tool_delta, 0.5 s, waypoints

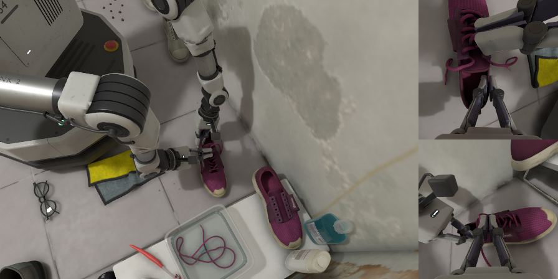R 38 831 316, 82 46 35, 15 41 -90, 3. L 14 882 382, -19 92 -35, -95 -26 -16, 3. Camera 947, 5 91 40, 100 -5 0

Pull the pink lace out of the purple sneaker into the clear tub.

R514505505500501500497 L499501503500500500497
